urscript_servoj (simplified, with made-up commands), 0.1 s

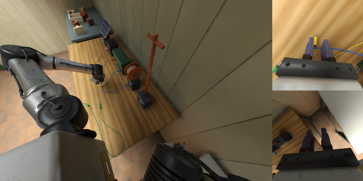R joints 121 10 -94 138 98 -94 150, 296 -30 337, 43 -21 -88, -44 -90 0, 23. L joints 78 117 -117 120 55 -70 134, 126 643 67, -19 35 -92, 88 48 0, 23. Torso joints 503. Base. Head 63 57. Camera 192 62 679, 25 48 -84, 89 -45 0
right: servoj([2.1133, 0.1820, -1.6380, 2.4053, 1.7164, -1.6374, 2.6229])
right: rq_move(193)
left: servoj([1.3676, 2.0458, -2.0359, 2.0876, 0.9534, -1.2269, 2.3334])
left: rq_move(193)
set_torso([0.503])
set_base([0.000, 0.000, 0.0000])
set_head([1.0995, 1.0003])

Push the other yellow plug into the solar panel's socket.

left: servoj([1.3684, 2.0448, -2.0361, 2.0887, 0.9534, -1.2284, 2.3367])
set_base([0.000, 0.000, -0.0002])
